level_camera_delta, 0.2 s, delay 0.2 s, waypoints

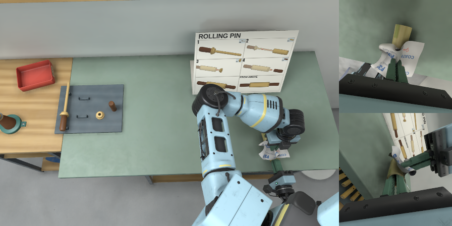R 440 1058 219, -8 17 98, 15 -97 18, 7. L 434 1031 257, 3 98 -18, 100 -1 8, 3. Base. Camera 1097, 0 93 37, 100 0 0

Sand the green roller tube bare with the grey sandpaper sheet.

R501500502498501507515 L501506510499499501502 B500500500
